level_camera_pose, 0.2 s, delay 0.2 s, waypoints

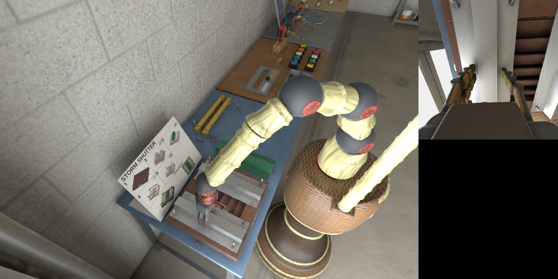R -28 964 401, 0 100 0, 48 0 88, 66. Base. Camera 1834, -2 75 66, 100 3 0
R493741350500600500548500588066 B500500500

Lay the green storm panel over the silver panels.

R511729378500600500548500588072
